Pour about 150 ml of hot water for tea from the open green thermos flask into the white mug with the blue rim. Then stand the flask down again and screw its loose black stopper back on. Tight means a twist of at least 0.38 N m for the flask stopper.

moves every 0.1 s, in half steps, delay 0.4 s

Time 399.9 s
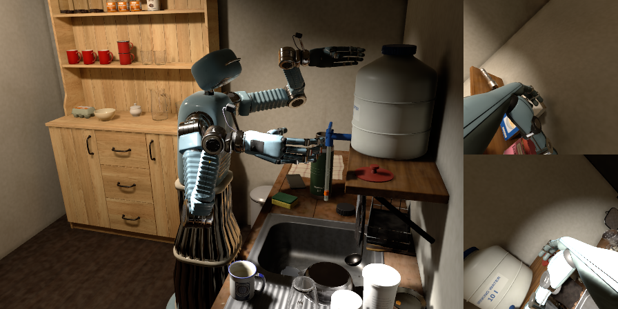C520 R542586515575503566566506425108t516523626i525655627m507655627r489656622l472656603e463654532 L608544640561503420420501439108t516477626i525345627m506345627r489344622l472344603e565597703

hold
R498504505501498502500
R496510511500496504500
R493518521499492512500
R489526532499488516500
R486536543501482520500
R484548553500478527500
R483556564500474531500
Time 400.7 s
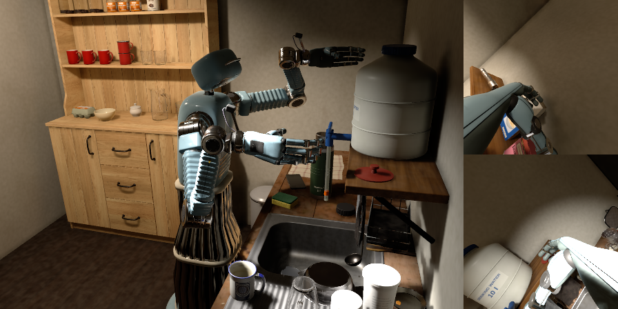C520 R541588518572506569568509427108t516523626i525655627m507655627r489656622l472656603e461654531 L609545640561503420420501439108t516477626i525345627m506345627r489344622l472344603e565597703

R481564574500470536500
R484568580498468537500
R489570581495466536500
R497568584490466534500e479476486
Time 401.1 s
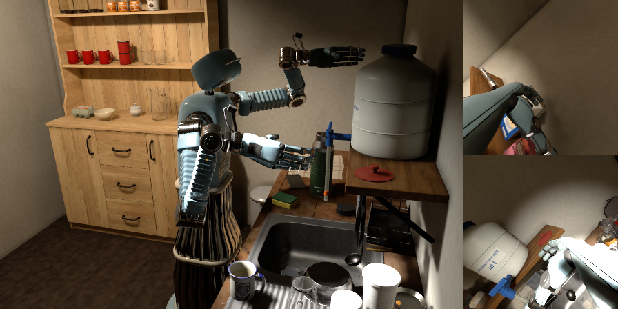C520 R538597528561516577574521436108t516523626i525655627m507655627r489656622l472656603e457653531 L608544639561503420420501439108t516477626i525345627m506345627r489344622l472344603e565597703

R505570587487466533500e483468479
R510570589486466531500
R518570591485464528500
R526566592483464524500
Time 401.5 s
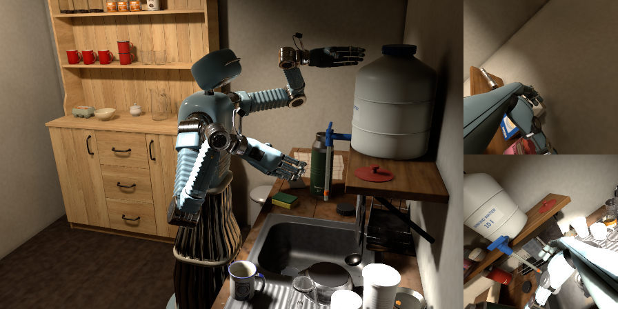C520 R534613546535531588579540454108t516523626i525655627m507655627r489656622l472656603e452651529 L608544639561503420420501439108t516477626i525345627m506345627r489344622l472344603e565597703

R530566592482466522500e565482488
R534564590487470515500
R541558587494474505500
R546552580501480497500
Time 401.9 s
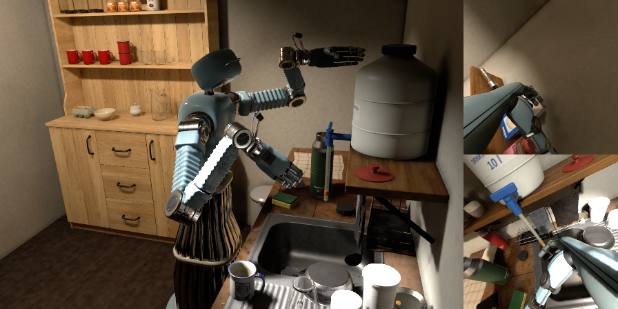C520 R536630568499546589578555472108t516523626i525655627m507655627r489656622l472656603e455644524 L608544639561503421421501439108t516477626i525345627m506345627r489344622l472344603e565597703

R552548573508486489500 L498498501
R557544565519494479500
R563538560526498471500
R567534558530502465500
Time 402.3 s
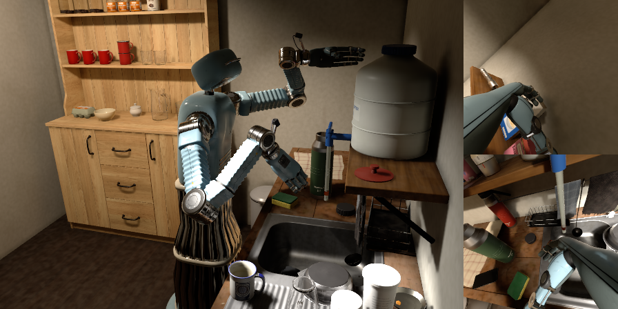C520 R543644586478550584579559485108t516523626i525655627m507655627r489656622l472656603e469646526 L609545640561503421421501439108t516477626i525345627m506345627r489344622l472344603e565597703

R570534555533504463500
R571534554535504463500
R571534554535506463500
R568534551532506466500e500556598
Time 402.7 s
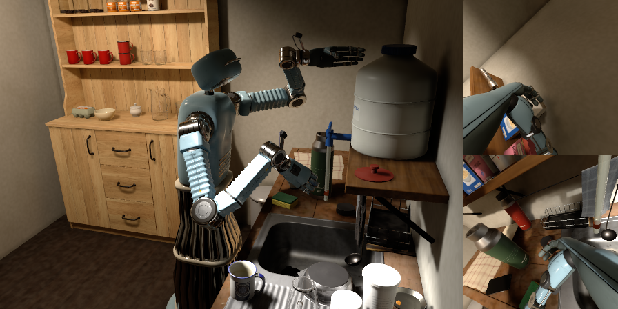C520 R556652600483538591589545498108t516523626i525655627m507655627r489656622l472656603e470660539 L608544640561503420420501439108t516477626i525345627m506345627r489344622l472344603e565597703

R562530548530506470500
R554526540525506474500
R543522532521504479500
R533516526516504483500
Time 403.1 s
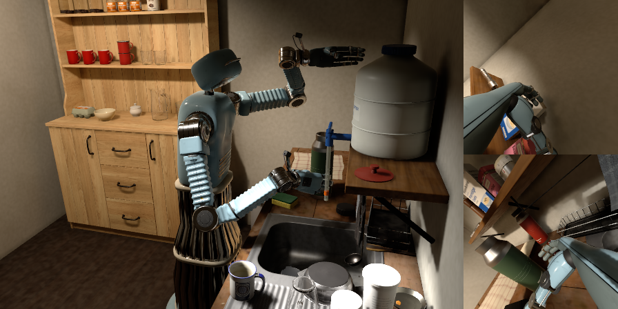C520 R572658611491517598598520505108t516523626i525655627m507655627r489656622l472656603e469674558 L608544640561503421420501439108t516477626i525345627m506345627r489344622l472344603e565597703

R524510517510504488500e512504525
R513506509504502494500e507500505
Re503500501
hold
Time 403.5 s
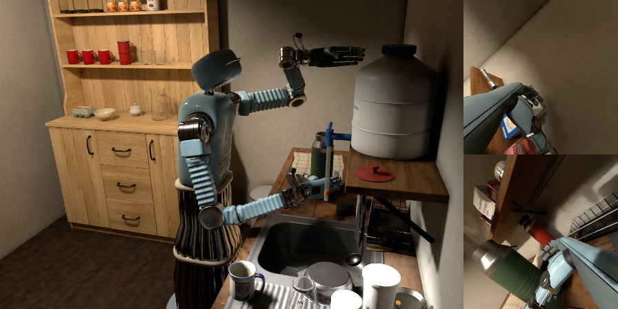C520 R580662618494503600600504506108t516523626i525655627m507655627r489656622l472656603e472678569 L608544640561503421420501439108t516477626i525345627m506345627r489344622l472344603e565597703

hold
R501500502
R506506504501498502500e510496493
R513512509503494501500e521492488
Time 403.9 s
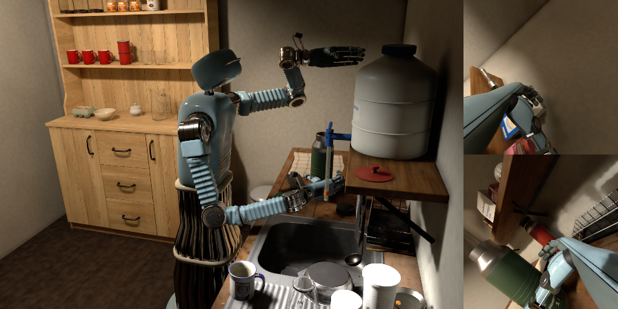C520 R583663620495500600600500505108t516523626i525655627m507655627r489656622l472656603e474678573 L608544640561503420420501439108t516477626i525345627m506345627r489344622l472344603e565597703

R518518522502492499500e527490491
R518518536500492500500e530492501
R509514549498494501500e520494499
R501506555e509498500
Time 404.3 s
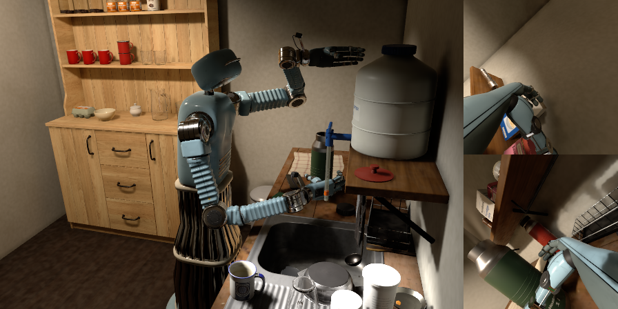C520 R584664621493499600600500507108t516523626i525655627m507655627r489656622l472656603e476677571 L608544640561503420420501439108t516477626i525345627m506345627r489344622l472344603e565597703

R496502551e504500507
R494498547500500500500e504500504
R495498545e507498496
R497500539t500505500i500495500m500495500r500495500l500497502e508498498
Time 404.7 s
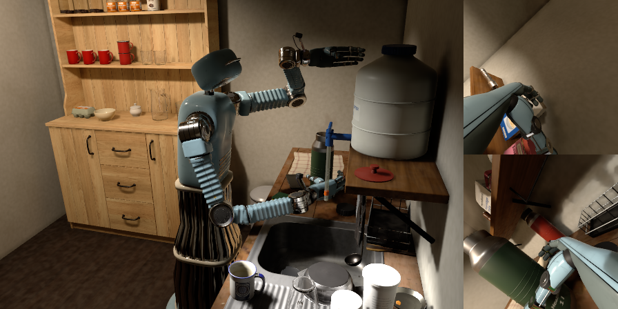C520 R587667629489500599599500511108t516523626i525655627m507655627r489656622l472656603e480676571 L609544640561503421420501439108t516477626i525345627m506345627r489344622l472344603e565597703

R498500528
R498500519t500505500i500495500m500495500r500495500l500498502
Rt500503501i500498501m500499501r500498500
Rt500501500i500499500m500499500
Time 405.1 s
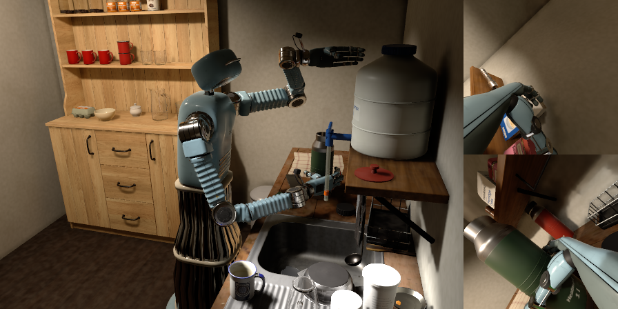C520 R586667641489500599599500511108t516524626i525654627m507654627r489655622l472655604e481676572 L608544640561503420420501439108t516477626i525345627m506345627r489344622l472344603e565597703

Rt500502501i500495500m500495500r500495500l501498501
R498498501t500504502i500496500m500496500l500501500
Rt500507500i500496500m500495500r500495500
Ri500496500m500495500r500495500
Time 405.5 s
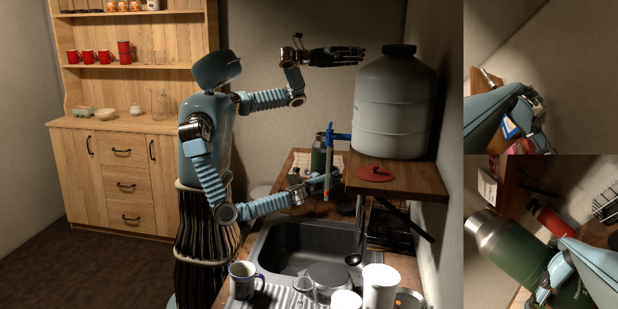C520 R586667643489500599599500511104t516529627i525649628m506650628r489650622l472654605e482676573 L609544640561503420420501439108t516477626i525345627m506345627r489344622l472344603e565597703

Rt500502500i500496500r500495500
Rt500496501i500496500m500495500r500495500
Rt500495500i500496500m500495500r500495500
Rt500498499i500496500m500495500r500495500
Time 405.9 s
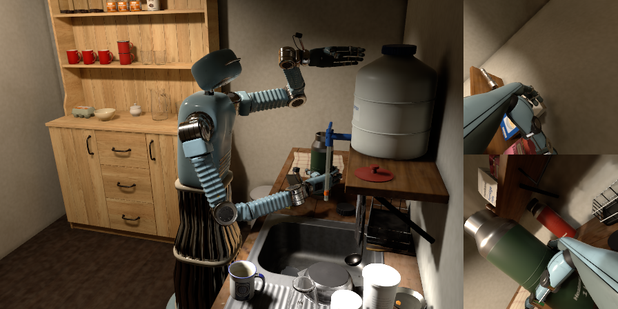C520 R586667643489500599599500511093t516534628i525644628m506645627r489645622l472654605e482676573 L608544640561503420420501439108t516477626i525345627m506345627r489344622l472344603e565597703

Ri500501500m501500500r500499500
Rt500512503i500497501m500499500
Rt500519504i500493501m500496500r500498501l500499500
Rt500522504i500488501m500493500r500497501l500499501
